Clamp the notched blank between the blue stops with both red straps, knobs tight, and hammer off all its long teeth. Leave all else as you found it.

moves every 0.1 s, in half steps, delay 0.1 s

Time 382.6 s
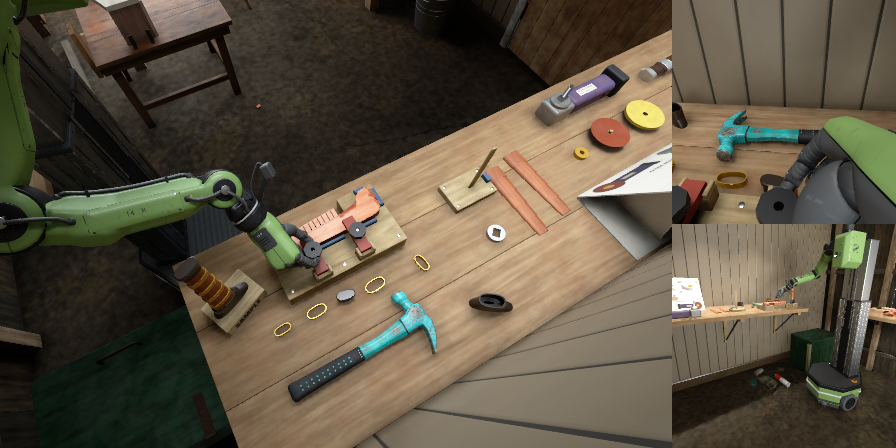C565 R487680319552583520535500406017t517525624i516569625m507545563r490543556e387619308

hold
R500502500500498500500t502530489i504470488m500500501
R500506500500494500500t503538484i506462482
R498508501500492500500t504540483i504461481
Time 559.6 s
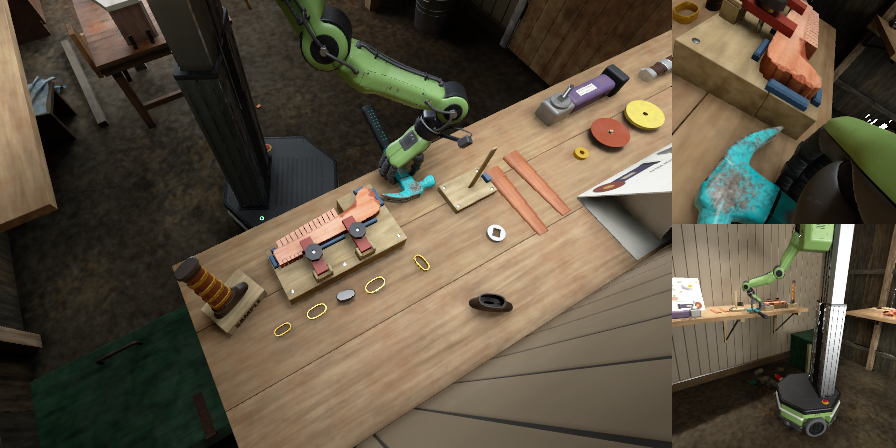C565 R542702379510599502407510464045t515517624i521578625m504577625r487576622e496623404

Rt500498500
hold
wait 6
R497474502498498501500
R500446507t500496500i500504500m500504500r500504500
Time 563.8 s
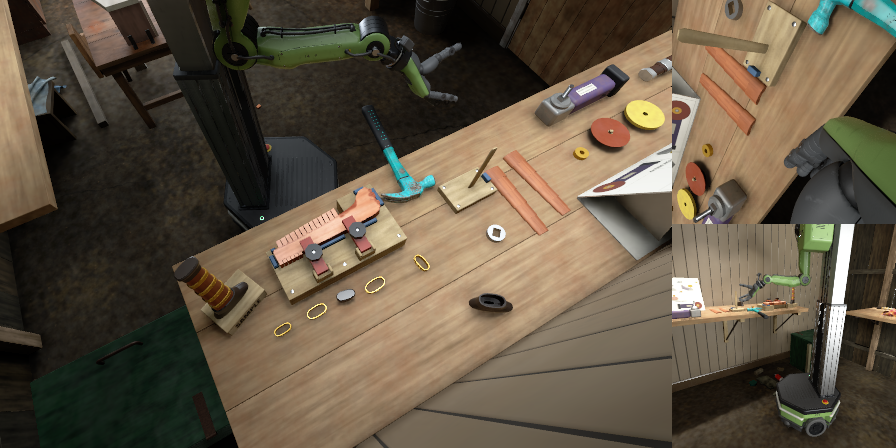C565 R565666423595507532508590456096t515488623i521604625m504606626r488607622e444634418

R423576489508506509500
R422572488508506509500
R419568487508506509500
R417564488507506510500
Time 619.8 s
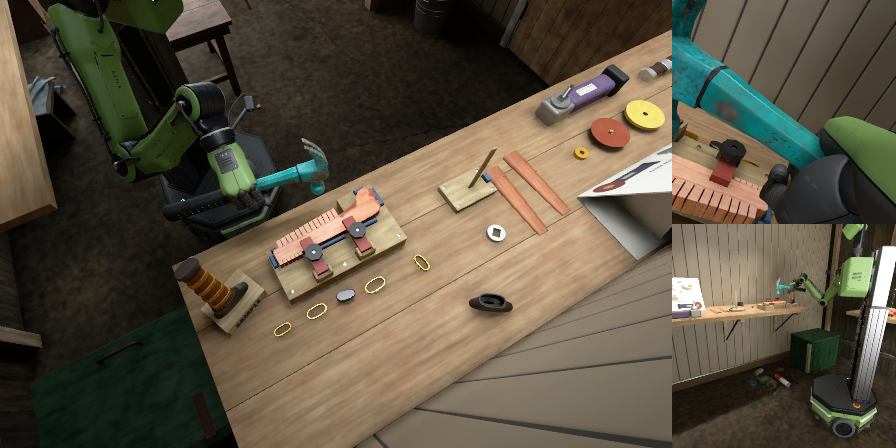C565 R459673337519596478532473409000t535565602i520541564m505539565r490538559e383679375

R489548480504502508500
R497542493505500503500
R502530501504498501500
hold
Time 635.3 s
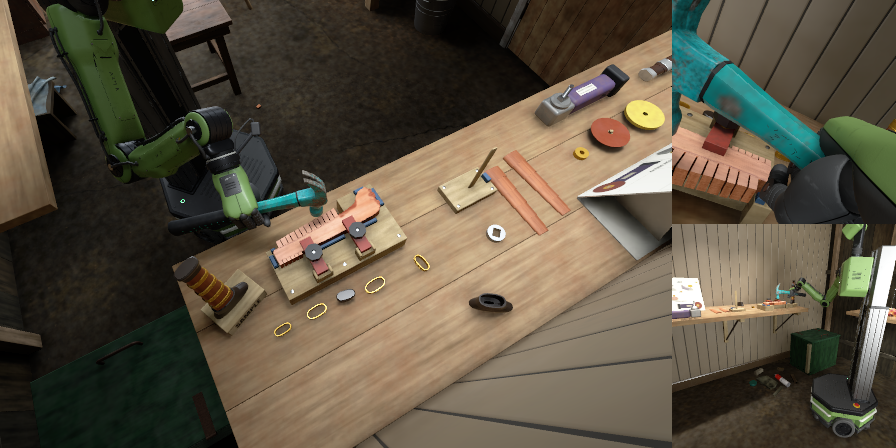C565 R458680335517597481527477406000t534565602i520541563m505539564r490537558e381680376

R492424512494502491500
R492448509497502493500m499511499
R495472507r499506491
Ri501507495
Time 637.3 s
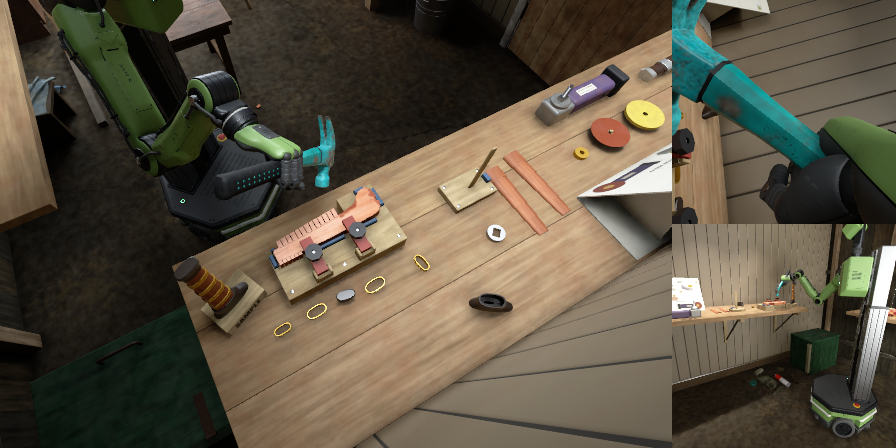C565 R481649334514563424594468490000t534565602i520541563m505539564r490537559e400676380

R546480510458472522500
R547478513458472522500
R549480514455474523500
R549480514455476523500
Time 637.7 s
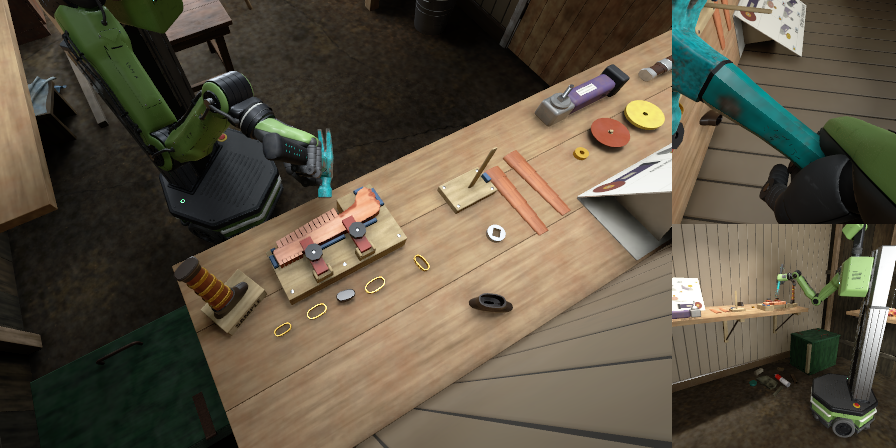C565 R489645334520542411598484514000t534565602i520541563m505539564r490537559e404676383

R548482511453478523500
R548482511454480522500
R541488511463484518500
R531490511474488514500
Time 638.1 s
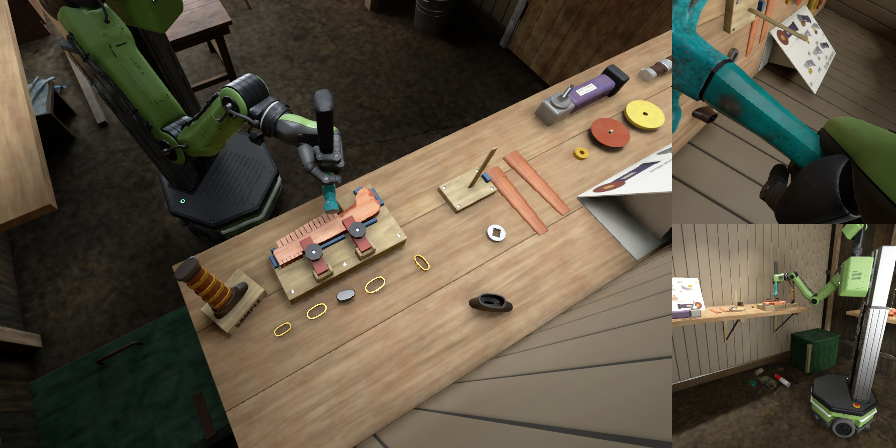C565 R500641334531512406594511532000t534565602i520541564m506539564r490537559e411676388

R518492510485494507500r499506491
hold
R501496506502500501500
R501498506503500502500
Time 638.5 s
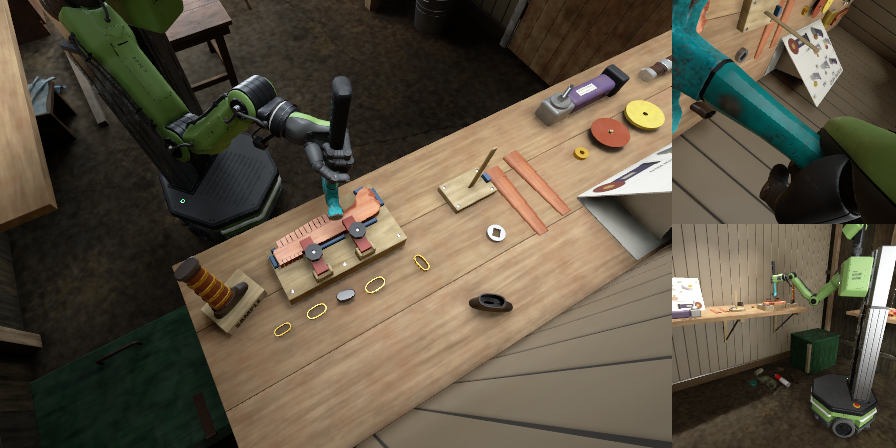C565 R502640335533505406593516534000t534565602i520541563m506539564r490537559e412676389

hold
R501496506503500502500
R499496504
hold
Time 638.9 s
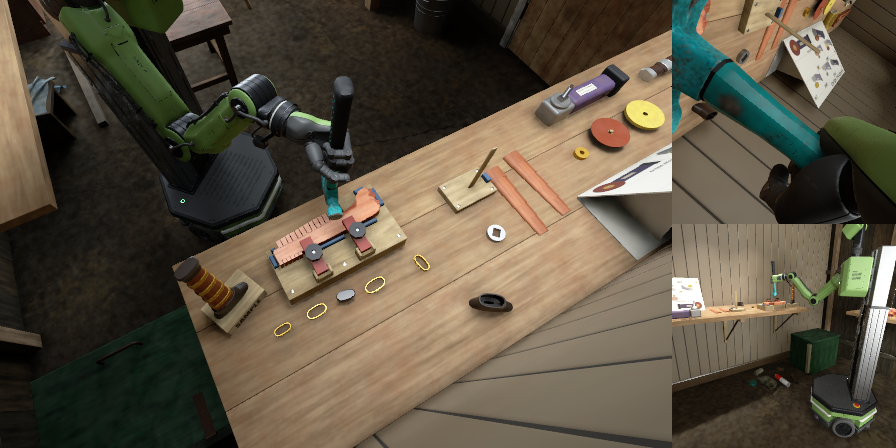C565 R502640335533506406593517534000t534565602i520541563m506539564r490537559e413676389

hold
hold
R499498504
R497498505
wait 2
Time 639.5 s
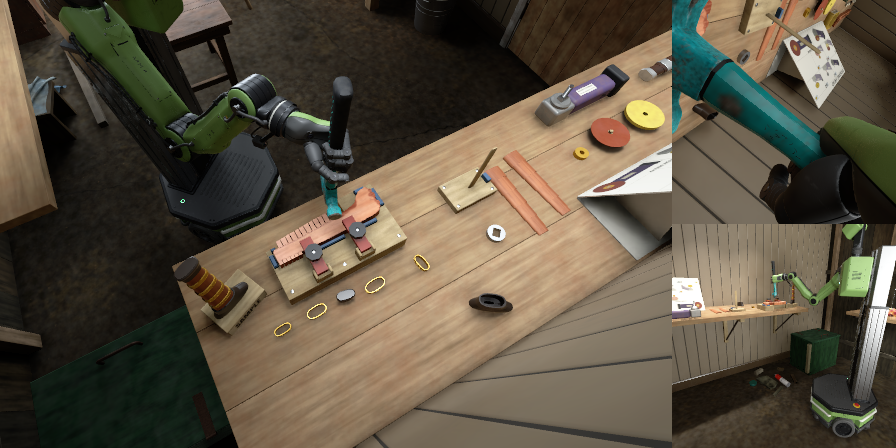C565 R502640335533506406593517533000t534565602i520541563m506539564r490537559e412676389

hold
R505546506503498502500
R507588507503494502500
R505578506
R502524504i501506495
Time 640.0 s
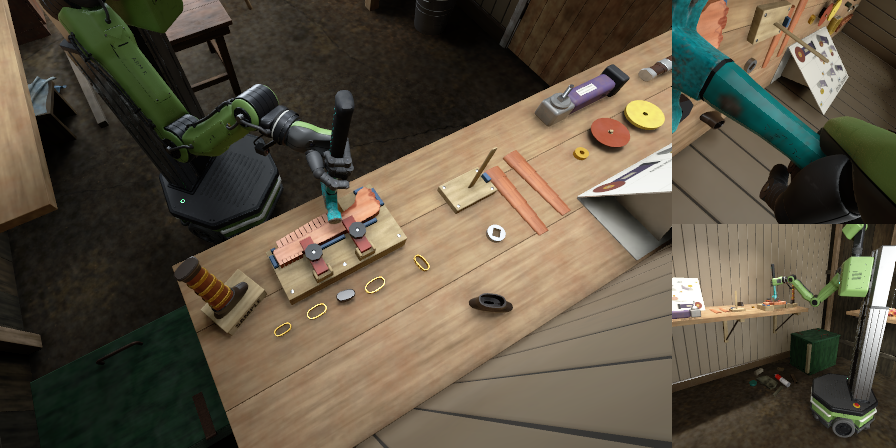C565 R503651336535507406592518535000t534565602i520541563m505539564r490537559e408681391

hold
hold
R503466499502502501500
R501428498
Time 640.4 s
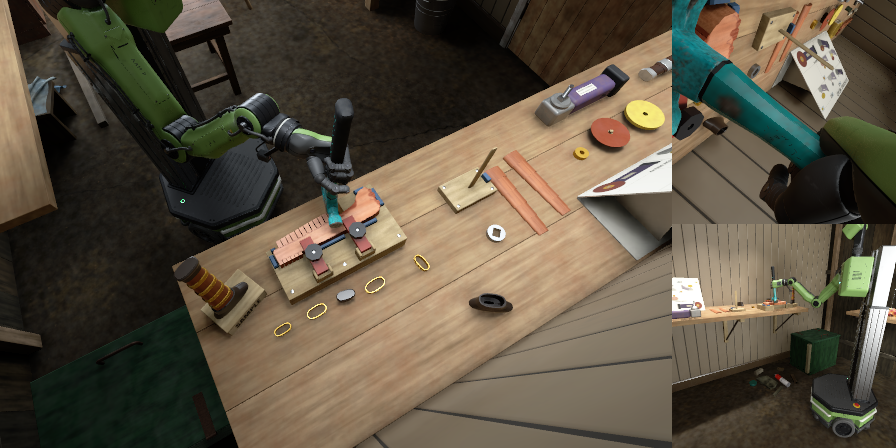C565 R503651336535507407592518536000t534565602i521541563m505539564r490537559e409680391

R500426500501502498500
R497478505
R498556503503498499500
R502608501503494499500
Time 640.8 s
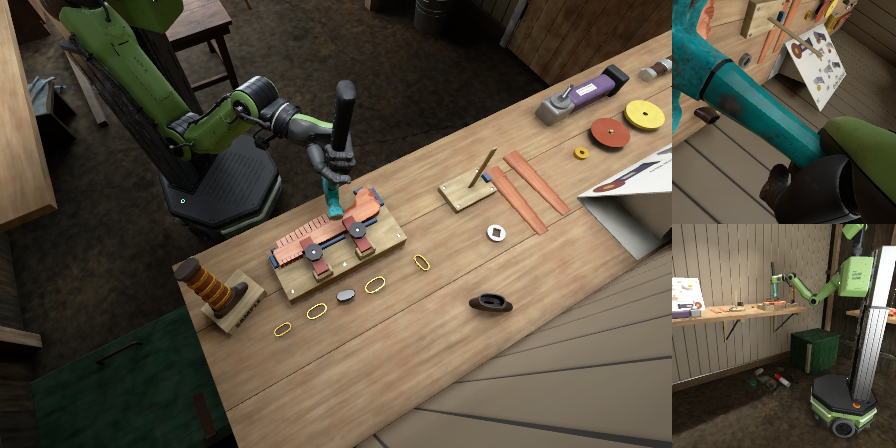C565 R503643336534507406592517534000t534565602i521541564m506539564r490537559e410679391

R502592501i500506495
R501548503502498504500
Ri500507495
Rr500506492
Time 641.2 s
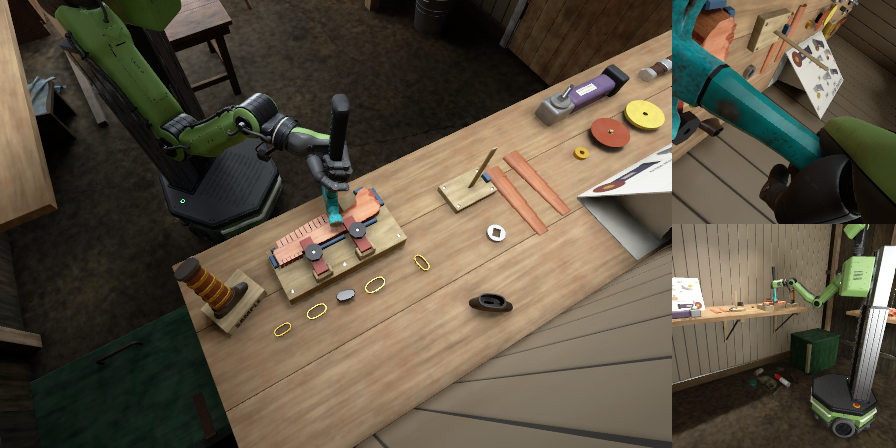C565 R502652338536506407592515537000t535565602i520541563m505539564r490537558e407682392

hold
hold
hold
hold
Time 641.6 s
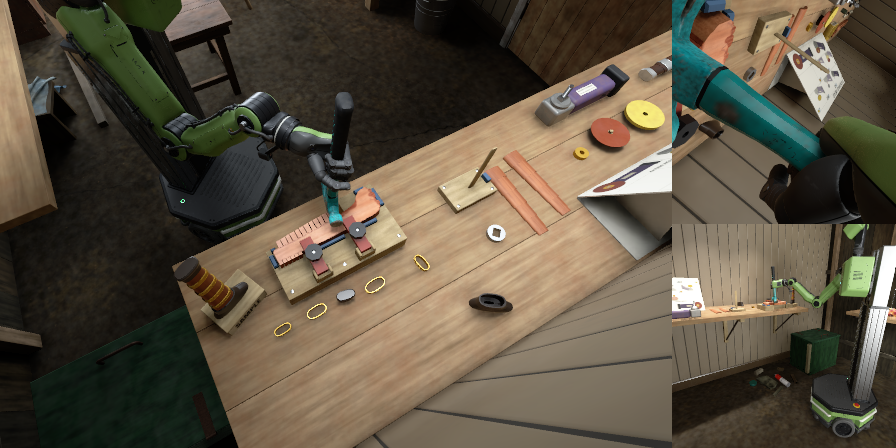C565 R503652338536506407592516537000t534565602i520541563m505539564r490537558e408682393

Rm501511499
R498534482
R497482483501504503500r501506492
R494430484501506503500i501507496
R494420491
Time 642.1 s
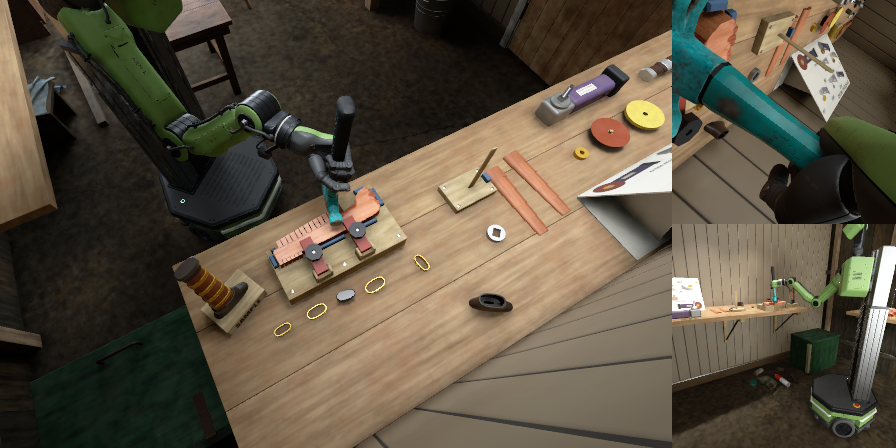C565 R504648336534509406592519535000t534565602i521541564m506539564r491537559e411679391

R492460502
R494564498501498498500
R499632487501496498500r499506492
R501614488502496501500i500506495
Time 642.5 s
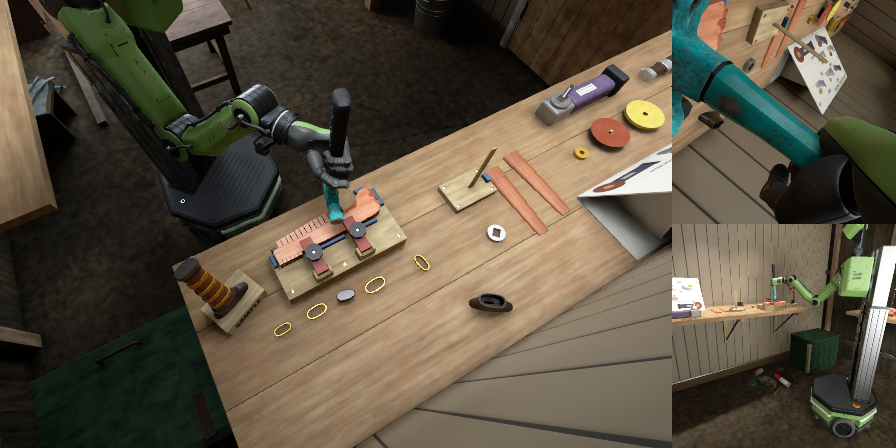C565 R503651335535505407592515536000t535565602i521541563m506539564r490537559e407681391

R500578493
R511504488502500501500i501507495m500511499
hold
R505504482
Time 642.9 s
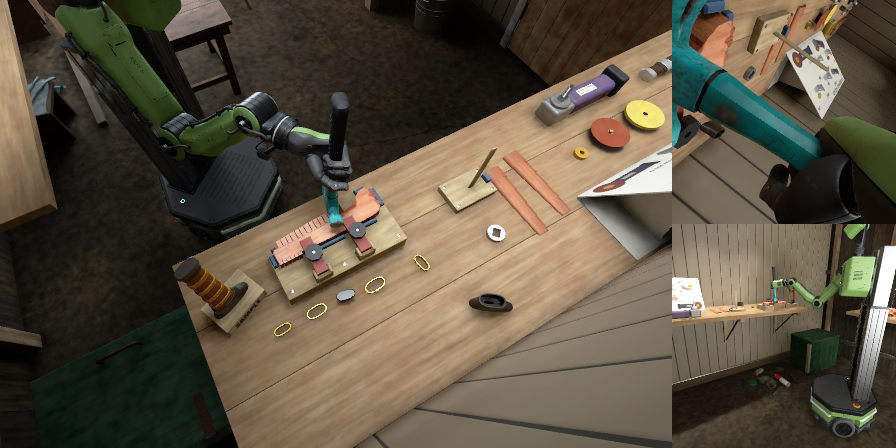C565 R503652337535508407592514536000t534565602i521541564m506539564r490537559e407681392

hold
hold
R501478488496500499500
R502454494498502503500
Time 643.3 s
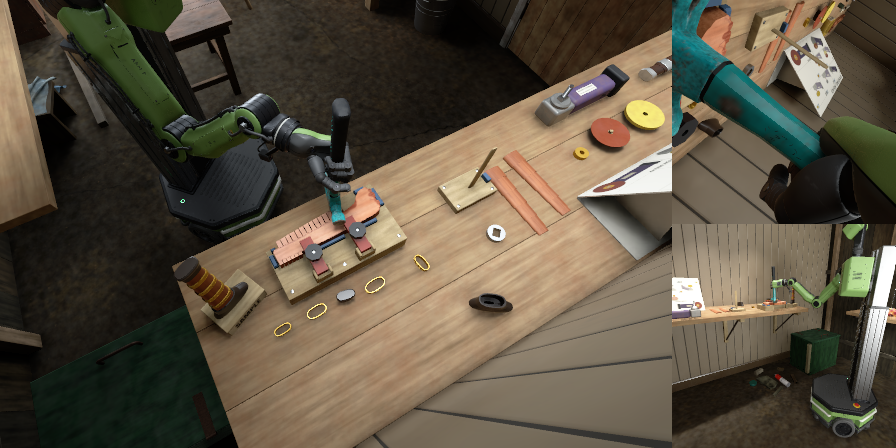C565 R503651336535508407592514536000t535565602i521542564m506539565r490537559e408681392

R494438501506504499500
R483444510519508494500
R472472510535512488500
R468498505546516483500
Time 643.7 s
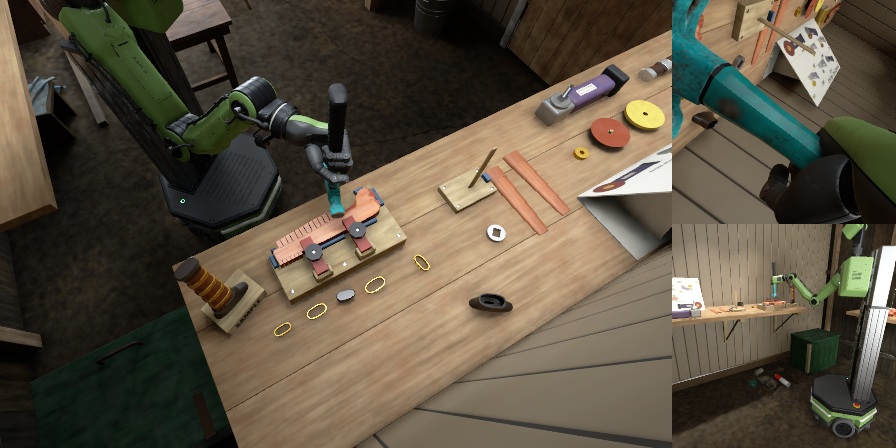C565 R500642337531517406594507532000t535565602i521542564m506539565r490537559e412677389

R466514501551520482500i500506494
R464514502551522479500
R463516504549522478500m499511499
R462516506550524476500
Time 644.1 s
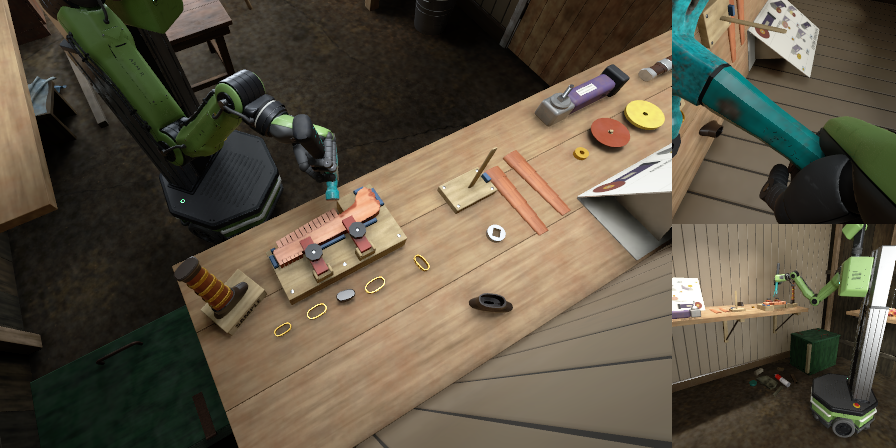C565 R492647336522545413597484516000t535565602i521541564m506539565r490537559e408677386

R465518505550526476500
R467518506549526478500r499506492
R467518509548528479500
R469516510548530479500
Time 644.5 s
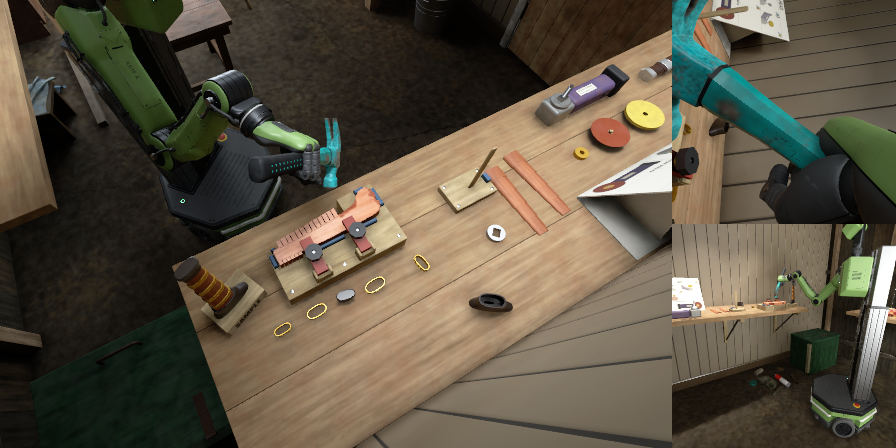C565 R484652337515568428594467490000t535565602i521541564m505539565r490537559e403677383

R470514511546532478500m499510498
R473514511546532478500
R472516510545534477500
R473520508544536479500
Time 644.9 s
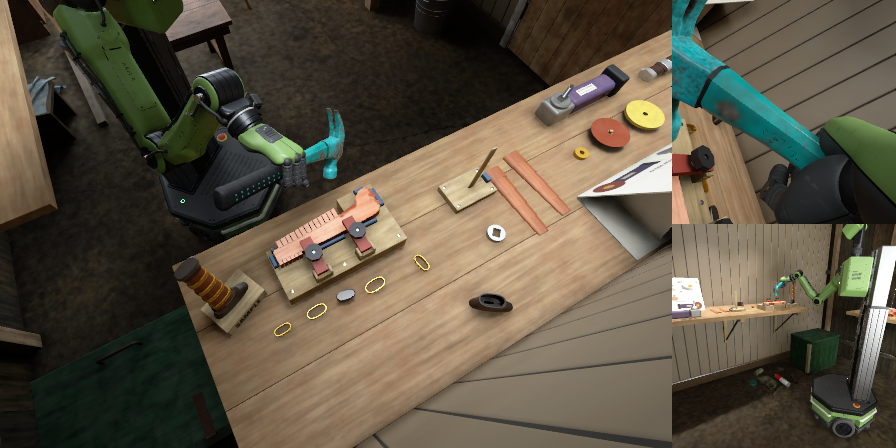C565 R478657339513585448582462458000t534565602i520541564m505539564r490537559e400676380

R473524504544538479500
R478524500541540479500
R481522496538540480500m500510499
R483520496535540480500
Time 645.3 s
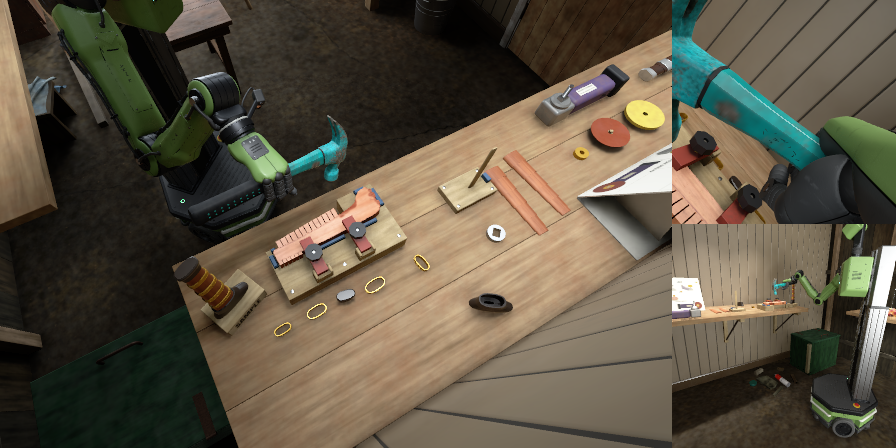C565 R472663338513594469561468428000t534565602i520541564m505539564r490537559e398676378

R487516498528534483500
R490510500521526487500
R496502502513514492500
hold
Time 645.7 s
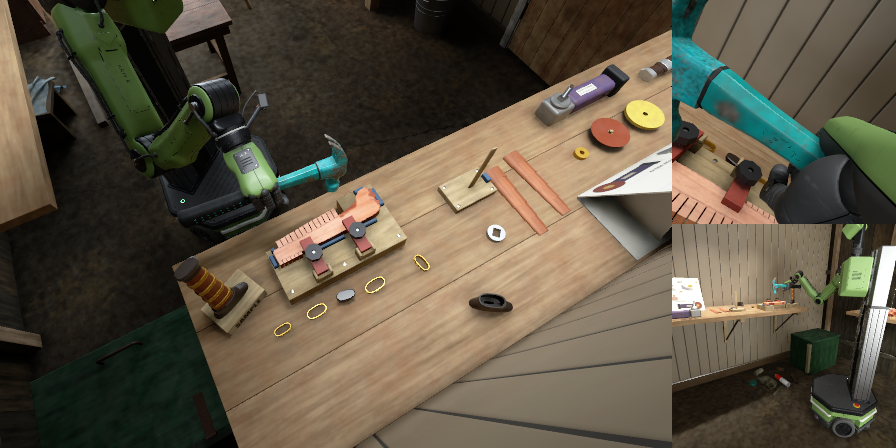C565 R469666338516597481543476413000t535565602i520541564m505539564r490537559e397675377

Rm500510498
hold
Rr500506492
R504494505502500494500
R497480505498502489500
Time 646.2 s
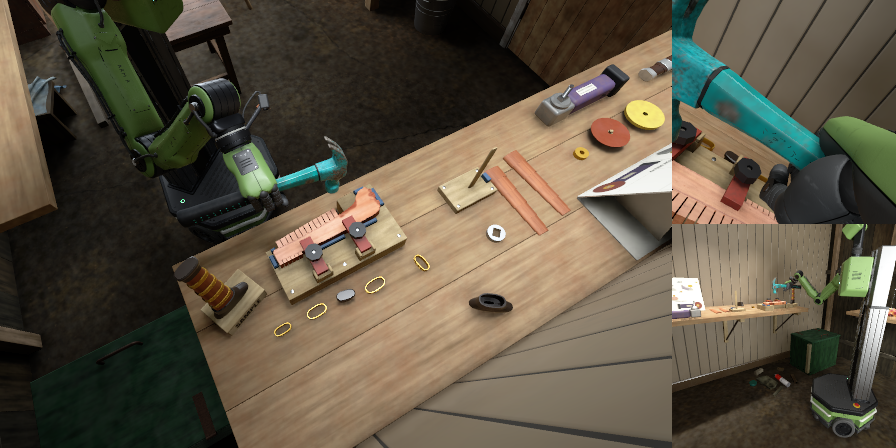C565 R469666338516597481543476413000t535565602i520541564m505539564r490537558e397675377

R483454503489504480500
R473436504484504474500m500511499
R470432509483504472500
R478446511489502478500
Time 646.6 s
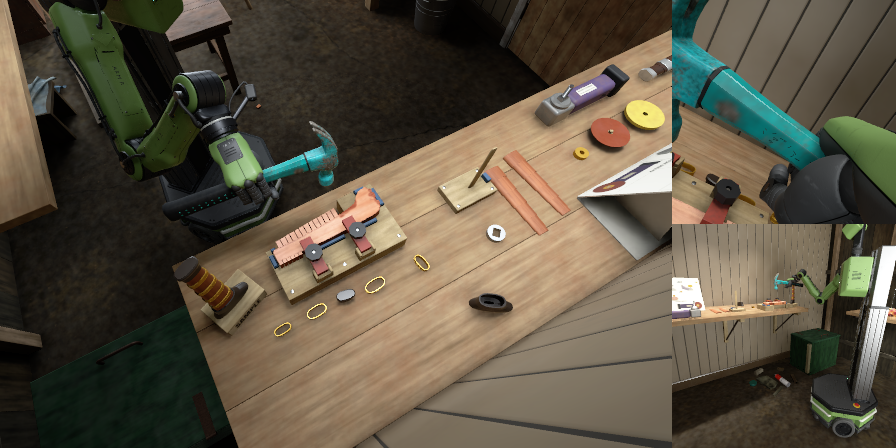C565 R464656337529591470536461415000t534565602i520541564m506539564r490537558e389674373

R492470509495500487500
hold
hold
hold
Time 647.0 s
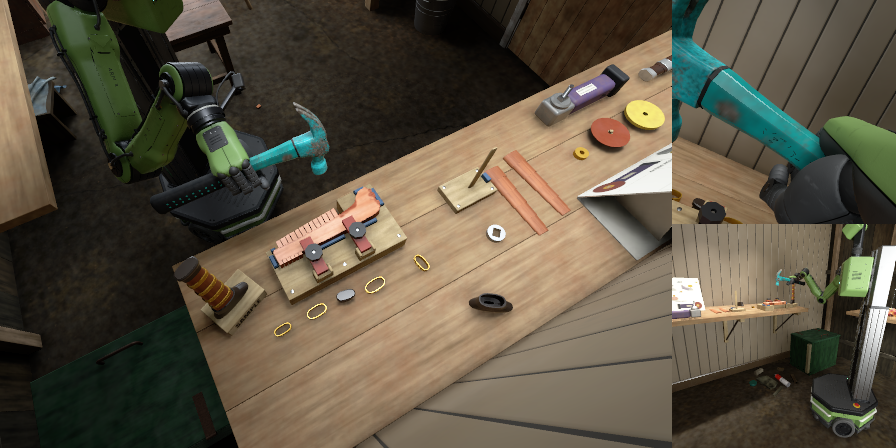C565 R463652337533588467534456417000t534565602i520541564m506539564r490537558e387673371

R501496506
B500500501
B500500508
B500500521
R504496508 B500500536
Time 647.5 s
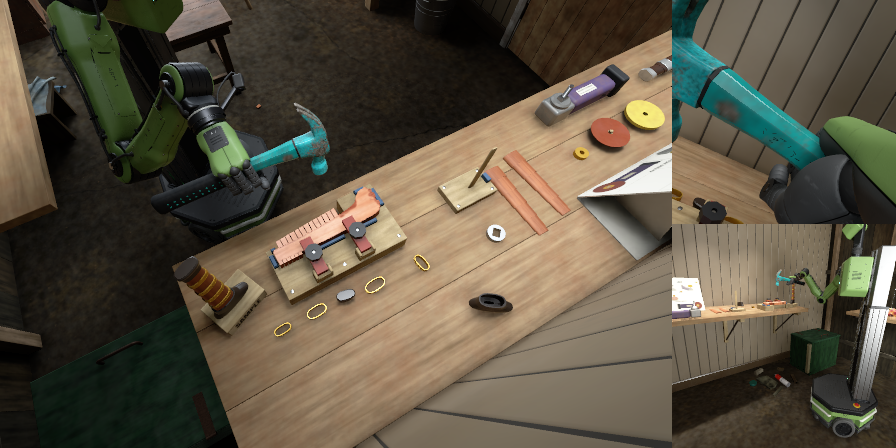C565 R465652339533589467535456417000t534565602i520541564m506539564r490537558e390673372

B500500550
B500500561
R503496505501498498500 B500500570
B500500574
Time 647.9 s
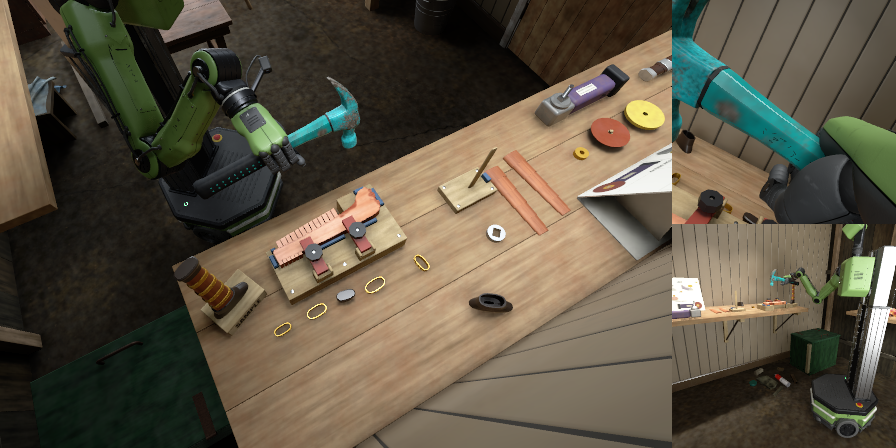C565 R486652356538589473547457423000t534565602i520541564m506539564r490537558e408674378

R501494507 B500500576
B500500574
B500500569
B500500561
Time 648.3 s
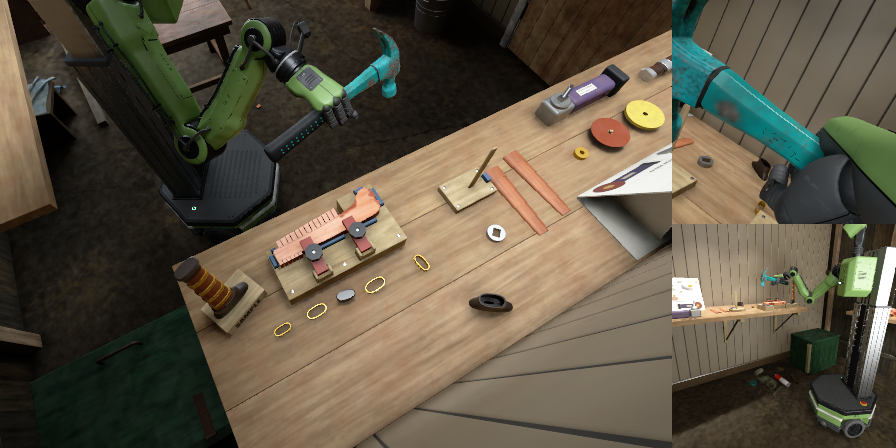C565 R507652381542589480561457434000t535565602i520541564m506539564r490537558e424674386

B500500551
B500500538
R497496504r499506493 B500500523
hold
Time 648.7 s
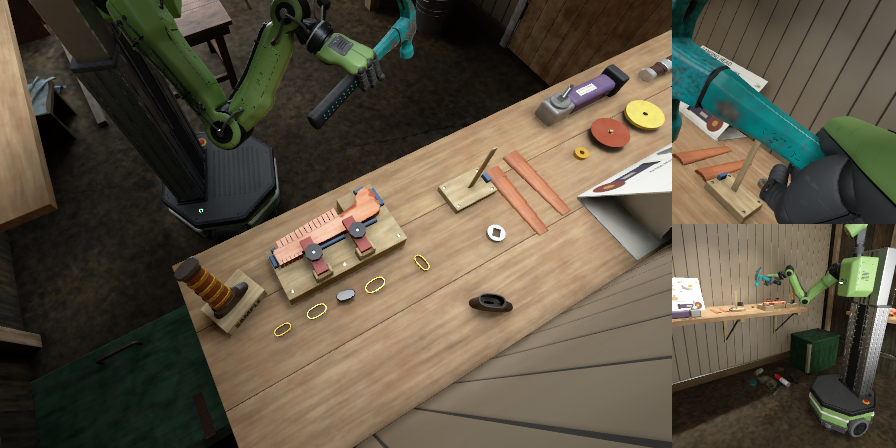C565 R521652405544589487571457445000t535565602i520541564m506539564r490537558e439673397

R498496501 B504500500
R499496503505500497500e500500500 B512500498
Re506506504 B520500498
B527500498
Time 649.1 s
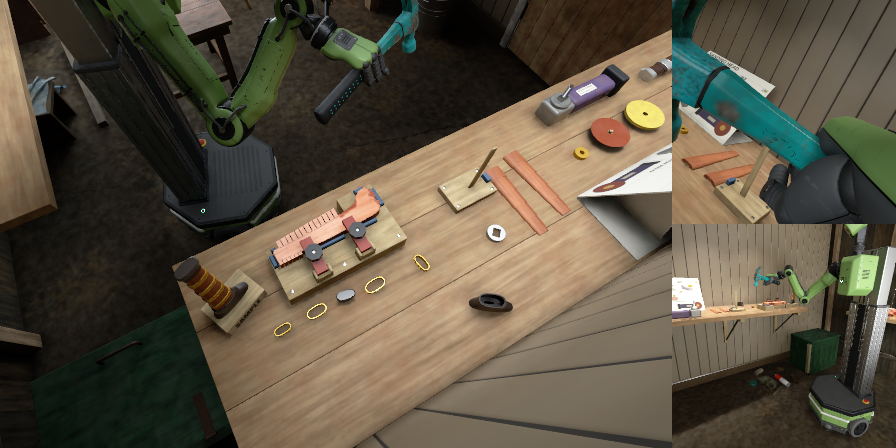C565 R523652406545588488571456445000t534565602i520541564m506539564r490537559e439672397

B534500498
B541500498
B547500497
B553500497
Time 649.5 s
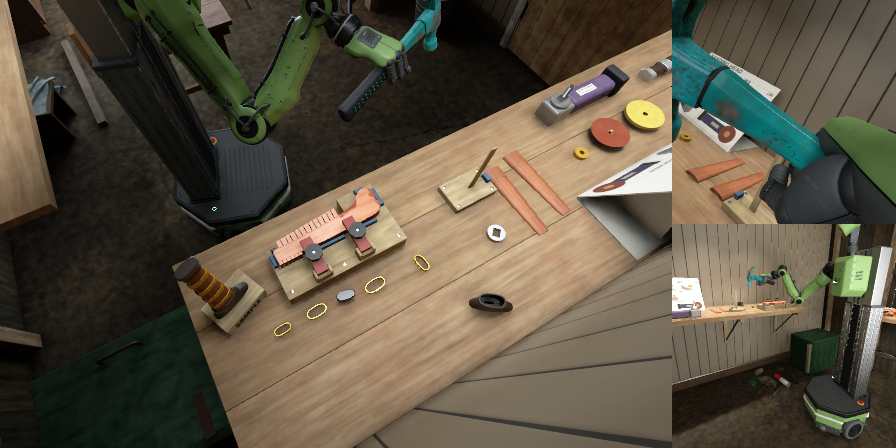C565 R536652408545588488571456444000t534565602i520541564m506539565r490537559e453673399

B558500497
Ri501506494 B562500497
B566500497
B570500497
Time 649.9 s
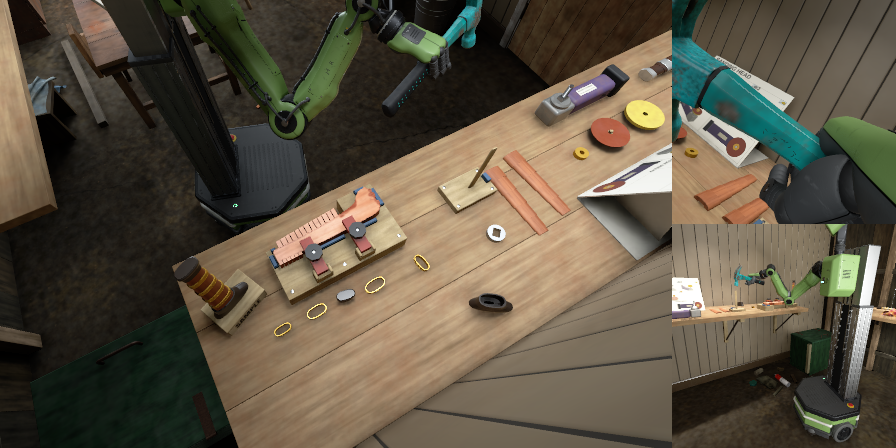C565 R559652411545589487570456444000t535565602i521541564m506539565r490537559e476673403

B572500497
B574500497
B575500497
Rr500506492 B575500496
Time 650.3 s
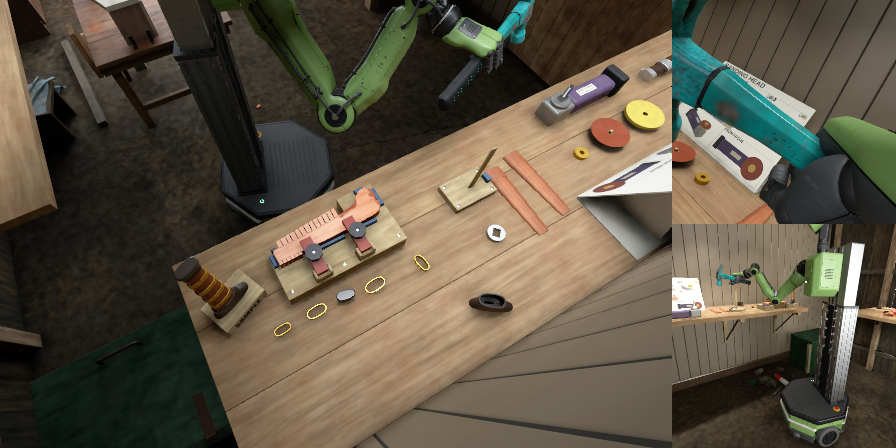C565 R592652415545589487570456443000t535565602i521541564m506539565r490537559e513673409

B575499496
Ri500506494 B573499497
B571500498
B568500499
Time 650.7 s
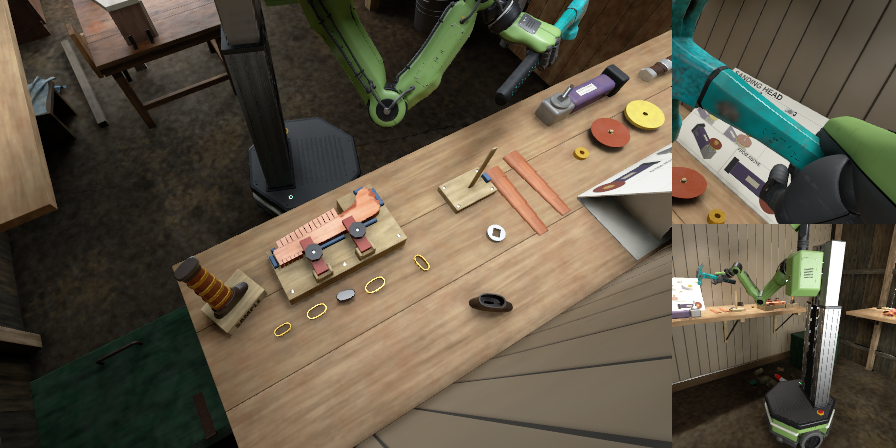C565 R622653418544589486569457442000t535565602i521541564m506539564r490537558e542673413

B565500498
B560500497
B555500498
B550500498
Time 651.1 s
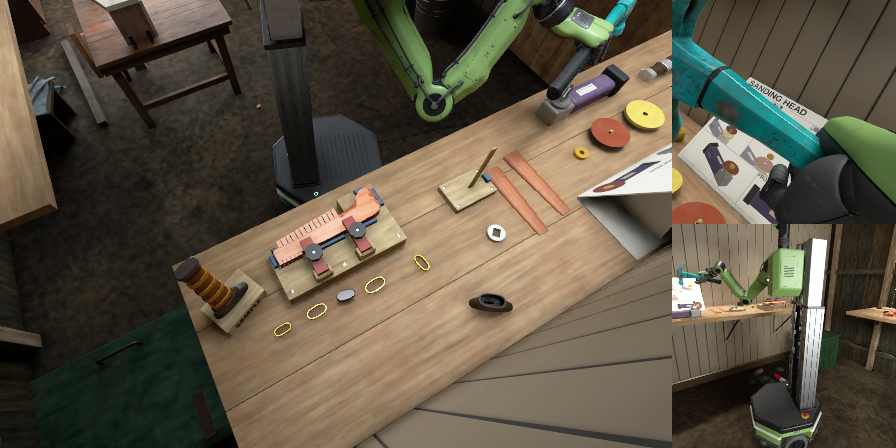C565 R648653422544589486569457442000t535565602i521541564m506539564r490537558e567673416

B544500498
B537500498
B530500498
B523500499
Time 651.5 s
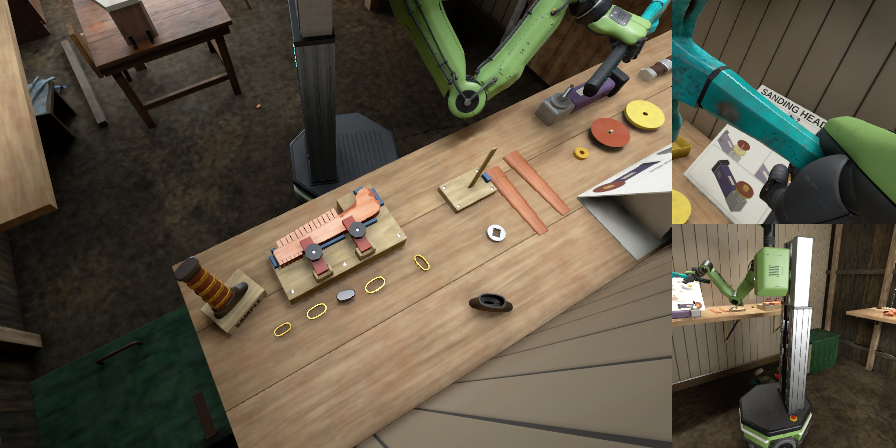C565 R665653423544589486569457442000t535565602i521541564m506539564r490537558e583673418

B516500500
hold
B501500498
Rm499510498r499506493 B495500491
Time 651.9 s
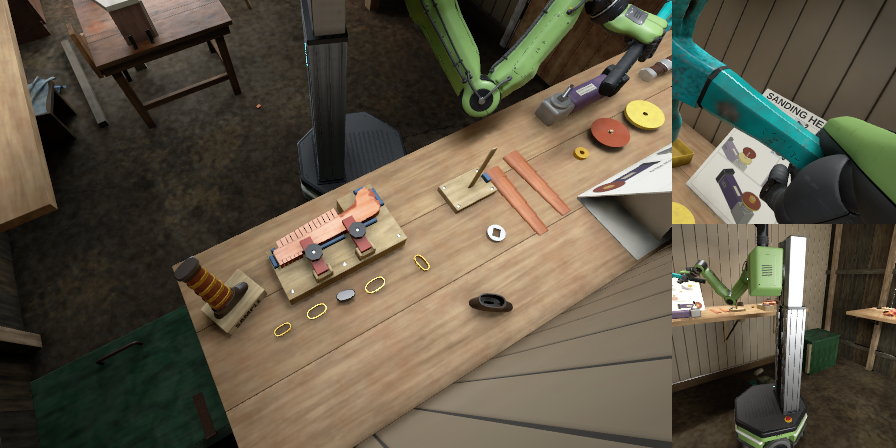C565 R671653424544589486569457442000t535565602i521541564m506539564r490537558e586673418

R496494505 B491500481
B486500471
B482500462
R498494504 B478501453
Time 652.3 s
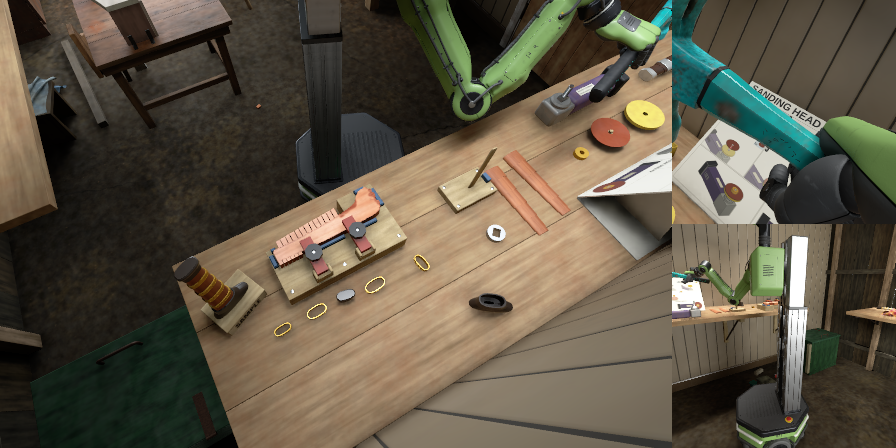C565 R661653414543589483565457438000t535565602i520541564m505539564r490537559e574673413

R495494503503500498500r500506493 B474501444
B470502437
B467502432
B465502427
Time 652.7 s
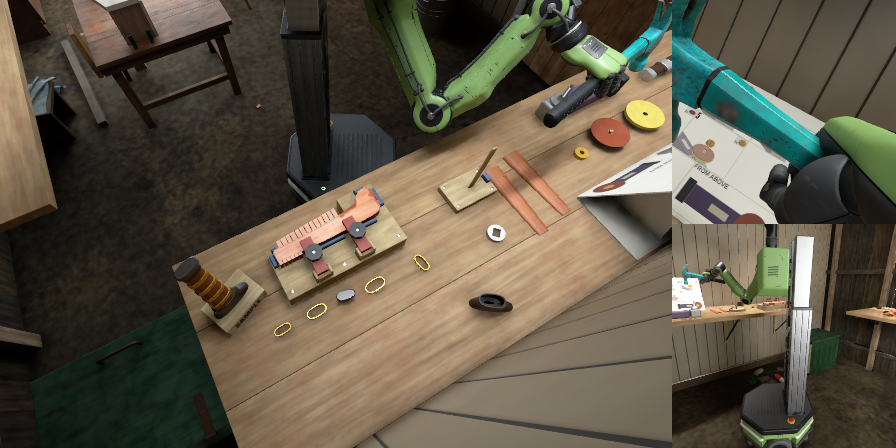C565 R632653390539589476553456427000t534565602i520541564m505539564r490537559e545673403

B464502423
B462503418
Rm500511499 B461503415
R499494504 B460503416
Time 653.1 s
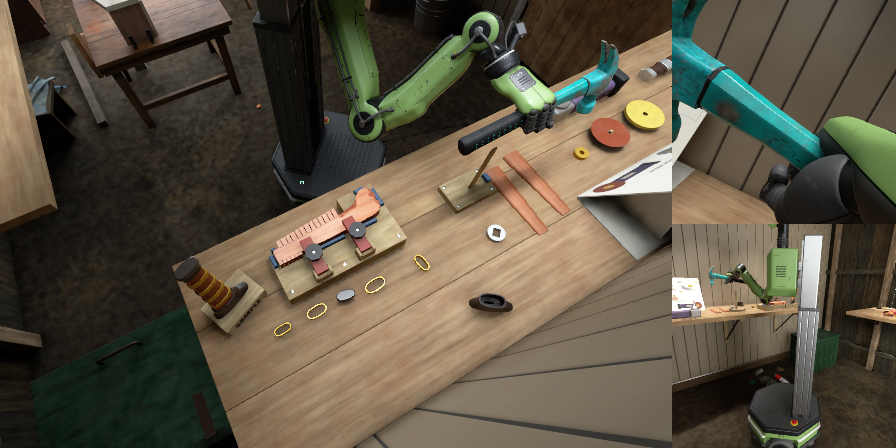C565 R587653367533589467535457417000t534565602i520541564m505539564r490537559e504673399

B460503417
B461503418
B462503420
B464503425
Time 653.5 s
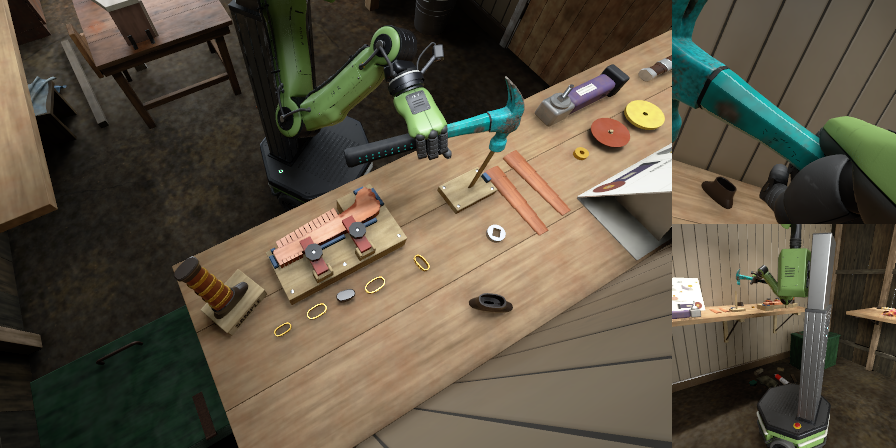C565 R535652354524589460514456411000t534565602i520541564m505539564r490537559e463673405

B466503430
Rm500511499 B470502436
B473502443
R507496503 B476502450
